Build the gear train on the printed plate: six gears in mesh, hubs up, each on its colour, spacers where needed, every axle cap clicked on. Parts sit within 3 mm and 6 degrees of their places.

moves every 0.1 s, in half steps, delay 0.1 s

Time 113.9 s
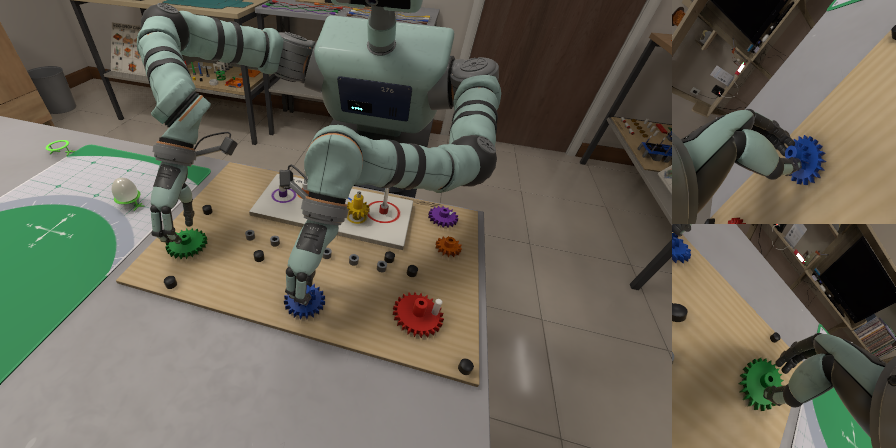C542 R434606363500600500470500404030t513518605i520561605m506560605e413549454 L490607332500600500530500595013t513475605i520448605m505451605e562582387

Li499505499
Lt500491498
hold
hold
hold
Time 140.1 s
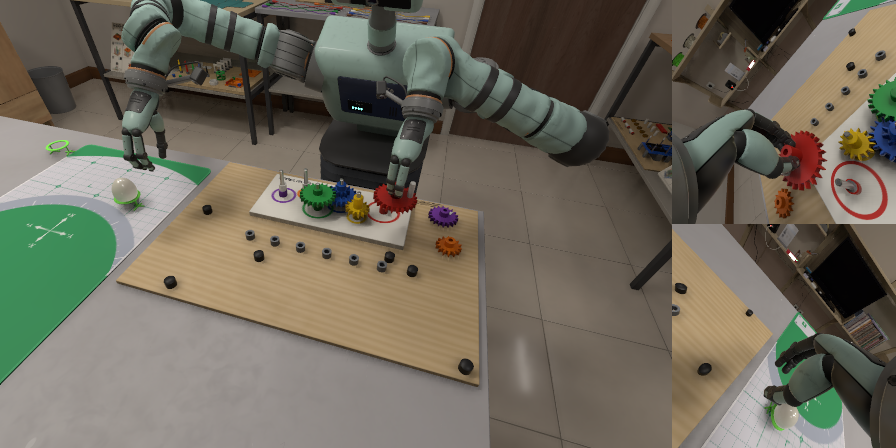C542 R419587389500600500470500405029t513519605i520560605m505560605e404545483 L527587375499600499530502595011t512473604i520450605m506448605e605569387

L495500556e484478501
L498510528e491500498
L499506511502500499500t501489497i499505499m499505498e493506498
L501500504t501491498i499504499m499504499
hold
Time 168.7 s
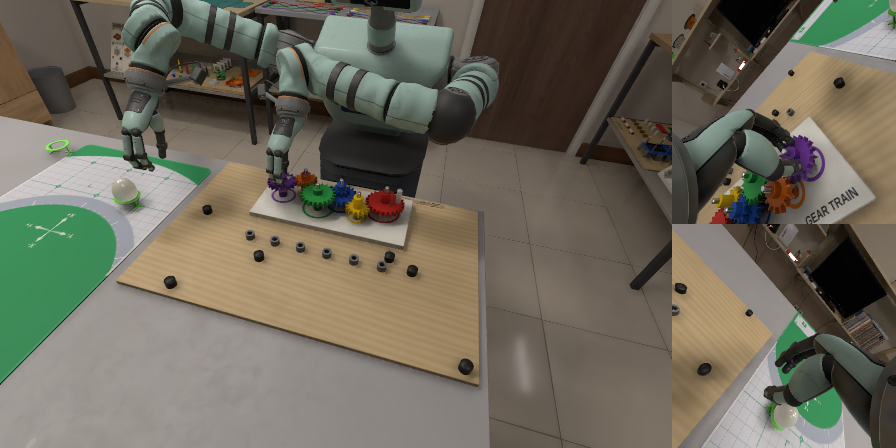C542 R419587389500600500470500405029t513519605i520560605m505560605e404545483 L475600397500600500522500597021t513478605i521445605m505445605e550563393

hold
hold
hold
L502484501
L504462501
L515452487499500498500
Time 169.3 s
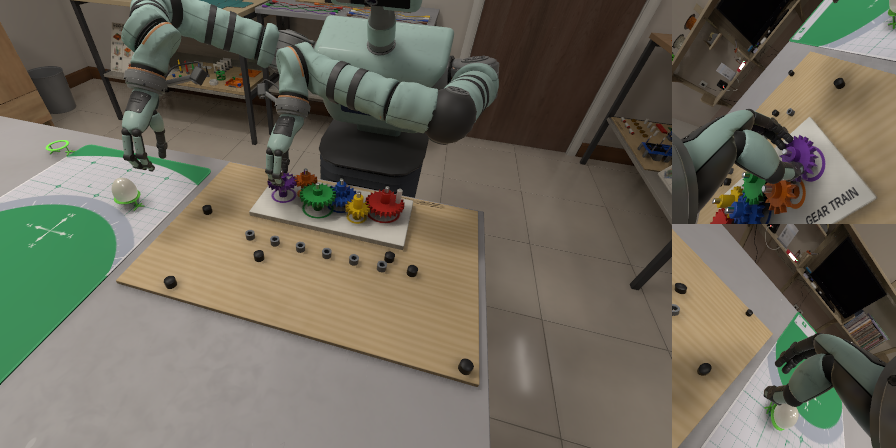C542 R419587389500600500470500405029t513519605i520560605m505560605e404545483 L475599397500600500522500597029t513481605i520440605m505440605e550562393

L535454463
L553466441500502500500e555516474
L565480425
L571492417
L571496417498502501500
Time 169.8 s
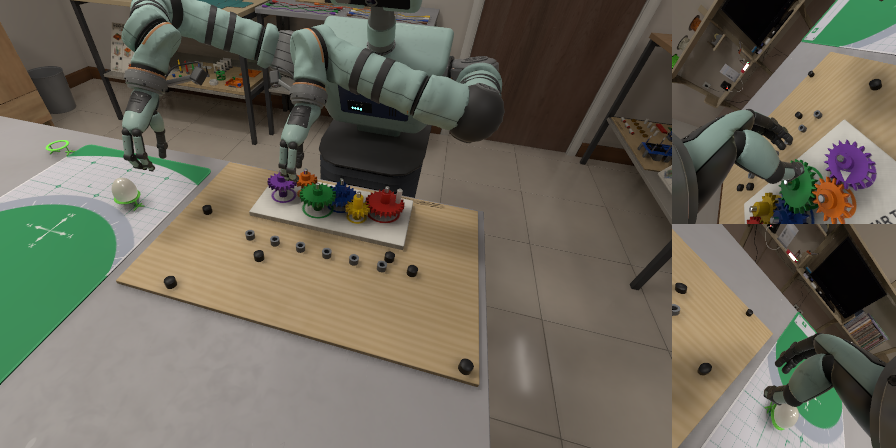C542 R419587389500600500470500405029t513519605i520560605m505560605e404545483 L485589384500600500523500597029t513481605i520440605m505440605e561561388

L571500417e566552483
L571504417499502498500e561554488
L571508417499502498500
L571510417500502500500
L571510417498502501500
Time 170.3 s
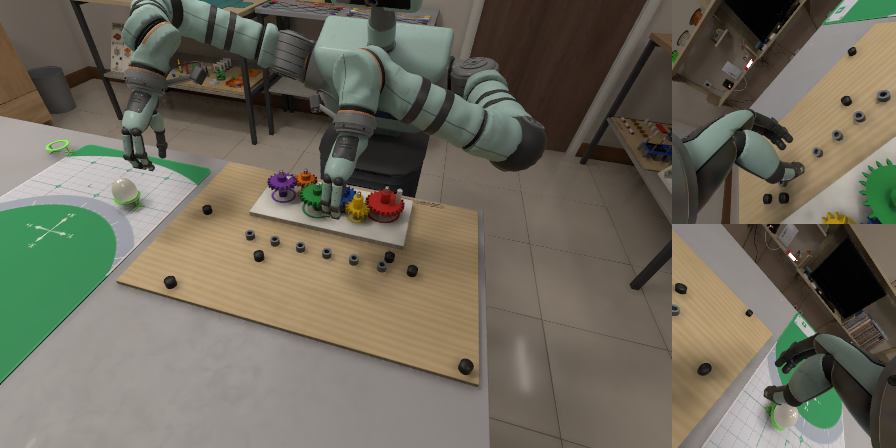C542 R419586389500600500470500405029t513519605i520560605m505560605e404545483 L503590361500600500525500597029t513481605i520440605m505440605e580572384

L572510419498502501500
L572512419
L571514417498502501500
L570516419
L570518419499502498500
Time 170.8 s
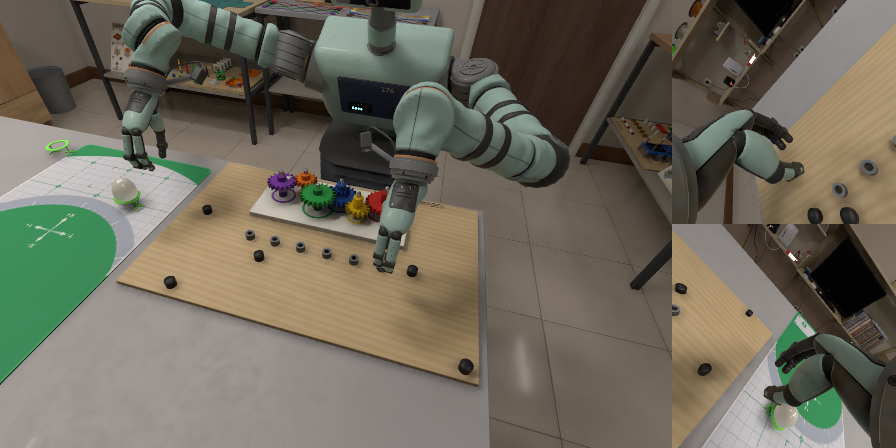C542 R419586389500600500470500405029t513519605i520560605m505560605e404545483 L522594337500600500527500596029t513481605i520440605m505440605e593580385

L570518419499502498500
L568518420498502501500
L565522423
L559524431498502501500
L546522449
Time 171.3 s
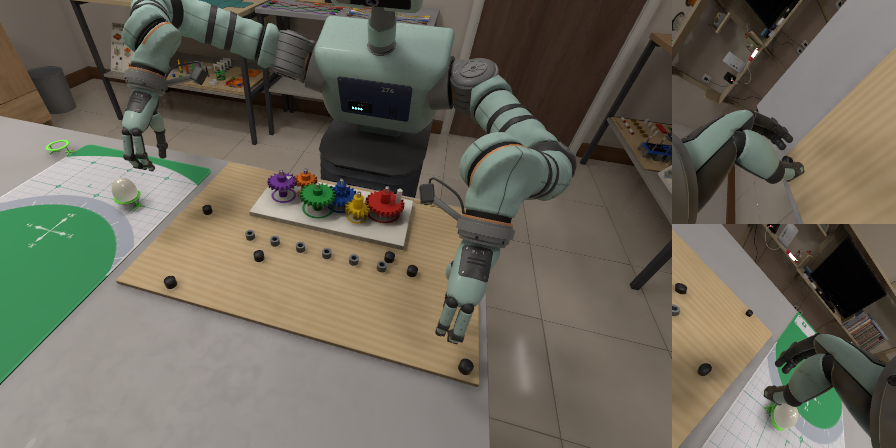C542 R419586389500600500470500405029t513519605i520560605m505560605e404545483 L541601314500600501529499596029t513481605i520440605m505440605e597583385

L526518474
L508514491
L502510499
L499508502
L499504504
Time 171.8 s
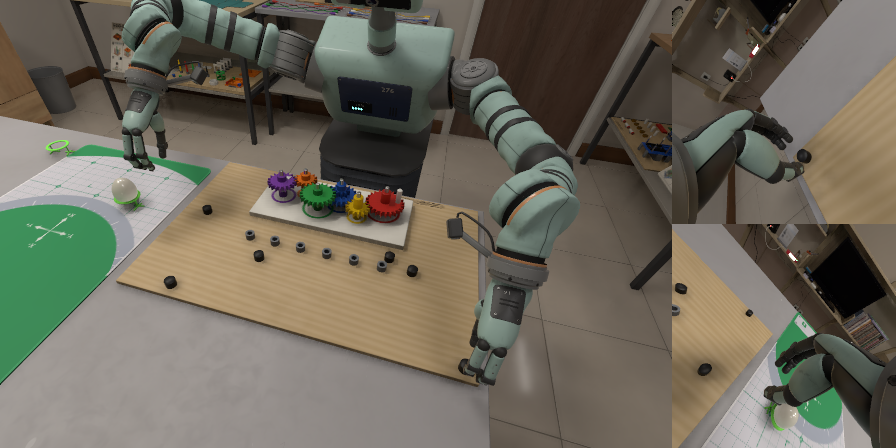C542 R419586389500600500470500405029t513519605i520560605m505560605e404545483 L547606306500600500530500595029t513481605i520440605m505440605e596584385

L501500504
hold
hold
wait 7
L499498504
hold
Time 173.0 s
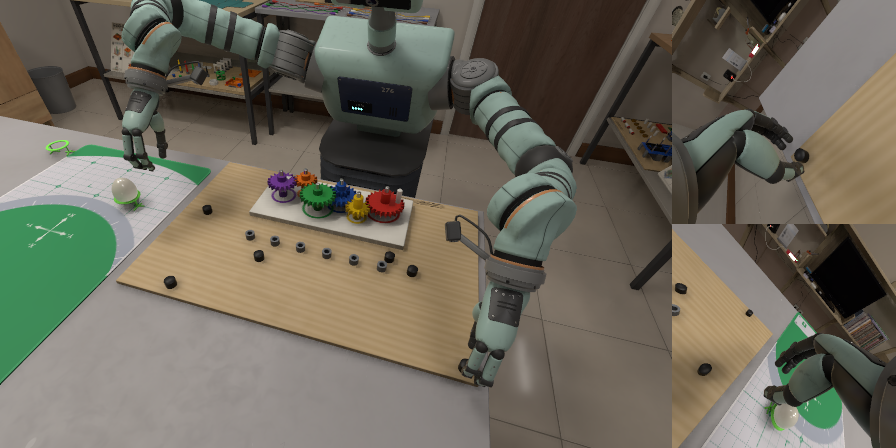C542 R419586389500600500470500405029t513519605i520560605m505560605e404545483 L547607306500600500530500595029t513481605i520440605m505440605e596585386

hold
hold
L499504504
L498514507
L497516505
L499514504
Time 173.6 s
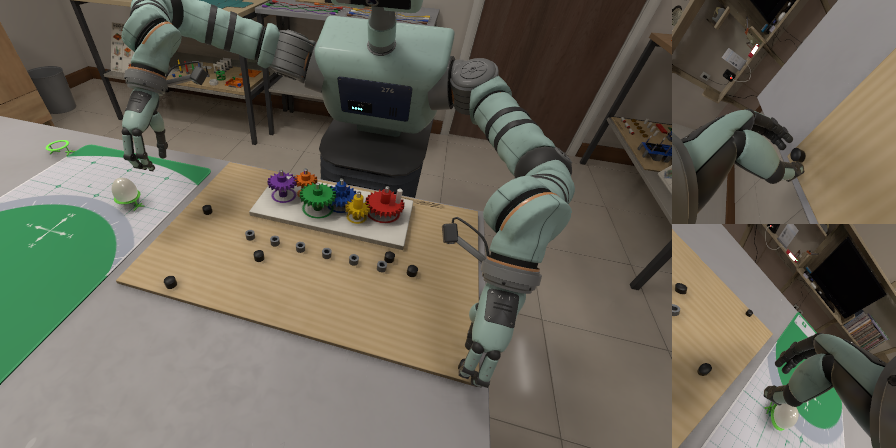C542 R419586389500600500470500405029t513519605i520560605m505560605e404545483 L547609306500600500530500595029t513481605i520440605m505440605e597586386

L501508504
L502502501
hold
L501498504
Lt500497500i500503500m500503500
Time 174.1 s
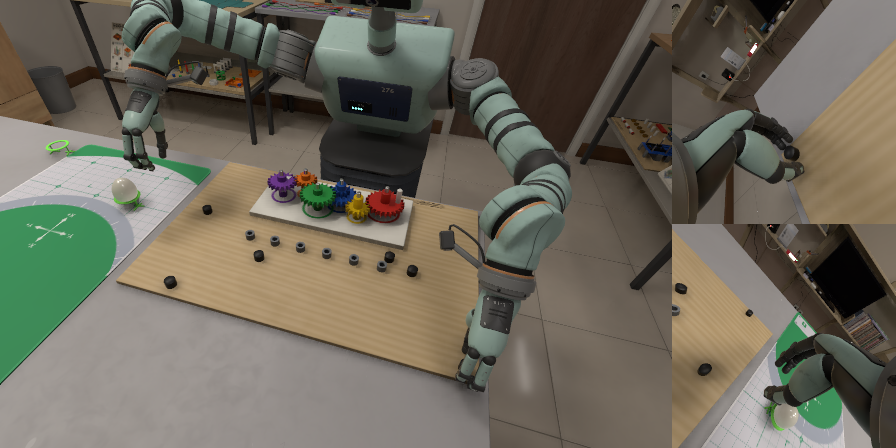C542 R419586389500600500470500405029t513519605i520560605m505560605e404545483 L546612306500600500530500595029t513481605i520440605m505440605e597587386

Lt500494500i500506500m500505500
Lm500505500
Lt500495500i499506500m500505500
Lt500496500i499506500m500505500
Lt500496500i500506500m500505500
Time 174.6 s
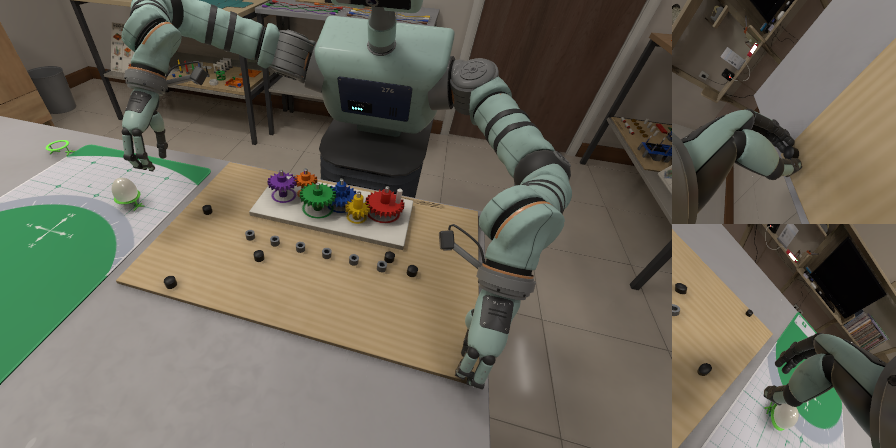C542 R419586389500600500470500405029t513519605i520560605m505560605e404545483 L546612306500600500530500595017t513475605i520446606m505446605e597587386

Lt500496500i500506500m500505500
Lt500499500i500502500m500501500
Lt500495499i499502499m500502499
Lt500495498
Lt500493498i500504499m500504499
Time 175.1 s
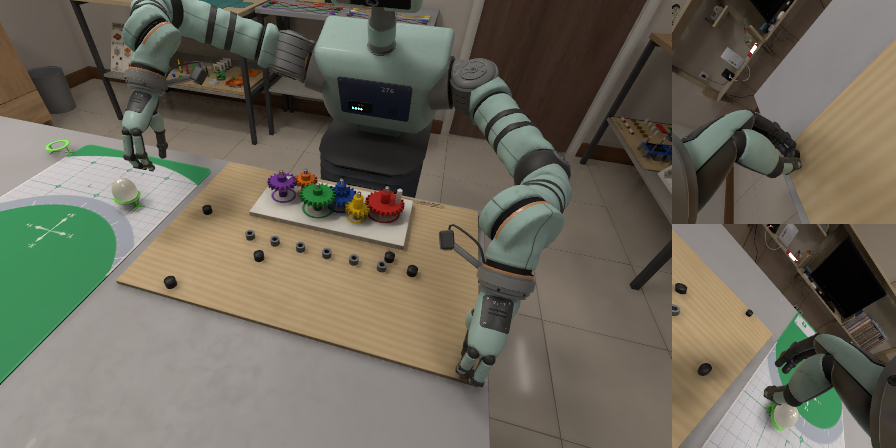C542 R419586389500600500470500405029t513519605i520560605m505560605e404545483 L546612306500600500530500595012t513474605i520450606m505449606e597587386

Li500504499
hold
hold
L499472511
L495450524
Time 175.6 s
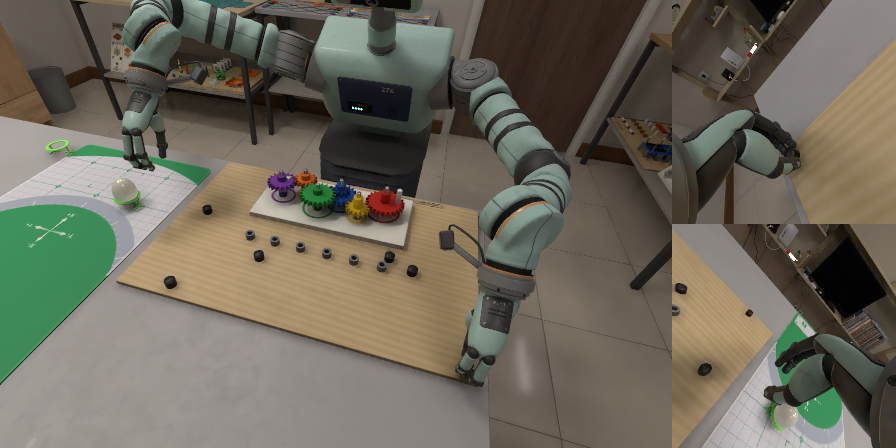C542 R419586388500600500470500405029t513519605i520560605m505560605e404545483 L546612307500600500530500595011t513474605i521451606m505449606e597587386

L488440551499500502500
L481444578
L477452594
L475460599
L472468604
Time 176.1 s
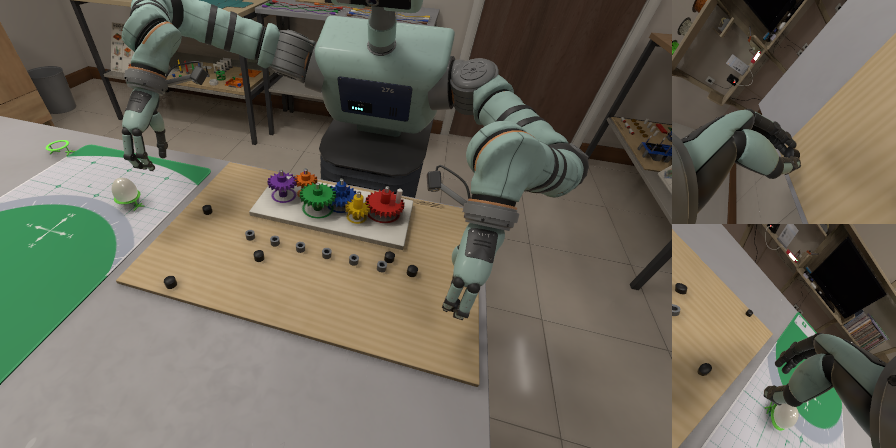C542 R419586389500600500470500405029t513519605i520560605m505560605e404545483 L542598325499600498530502595011t513474605i521451606m505449606e604584387

L472472604
L475476605t502494499m500504498
L473478606
L471480607
L473482606
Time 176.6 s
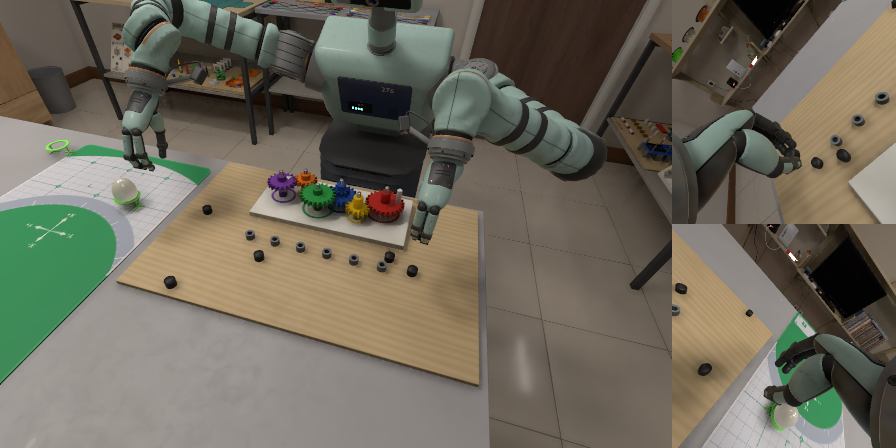C542 R419586389500600500470500405029t513519605i520560605m505560605e404545483 L534592353499600498530502595011t514474605i521451606m505450606e610578389

L473486606
L473488606
L475494599
L479500583e469472494
L487506554
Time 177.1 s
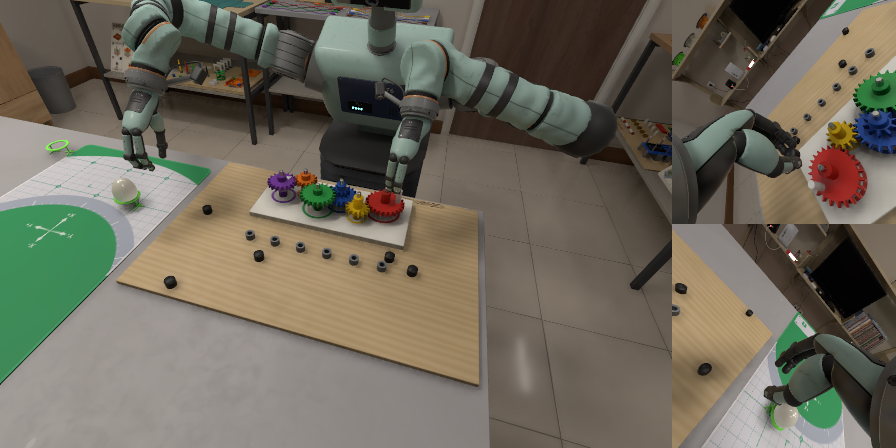C542 R419586389500600500470500405029t513519605i520560605m505560605e404545483 L528590380499600498530502595011t514474605i521451606m505450605e607565388

L493510527
L499508511
L501500504502500499500
hold
hold
